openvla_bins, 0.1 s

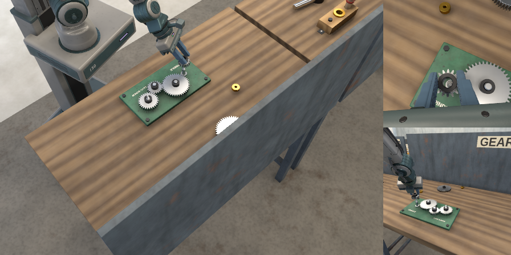R -25 -253 1354, 53 57 63, -29 82 -49, 27. Camera 1132, 0 -52 -85

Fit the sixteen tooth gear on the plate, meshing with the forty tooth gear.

127 128 128 128 128 128 0
